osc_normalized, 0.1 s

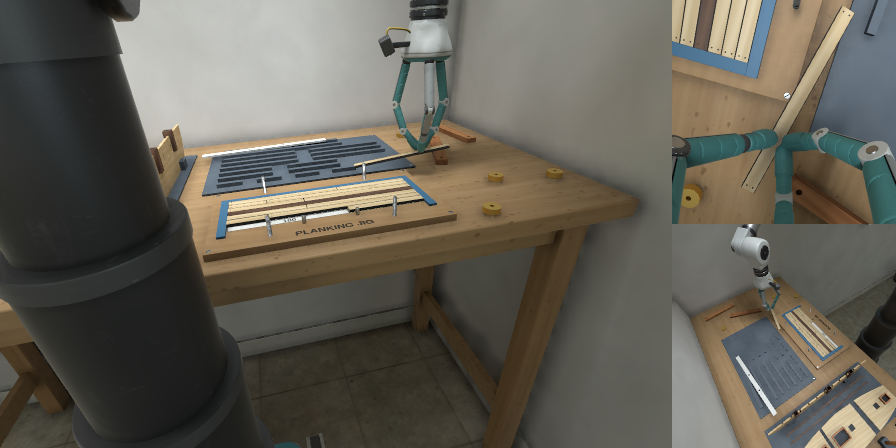R 346 -418 877, -1 0 -100, 97 -25 -1, 2, tips 0 -13 198, 4 2 199, -5 2 199. Base. Camera -242 -130 1070, 86 -17 -49, -23 -97 -6

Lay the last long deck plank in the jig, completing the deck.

[-0.056, 0.115, 0.013, 0.007, 0.003, -0.255, 0.93, 0.000, 0.009, -0.003, -0.009, -0.005, -0.006, 0.007, -0.004, -0.006, 0.000, 0.000, 0.000]
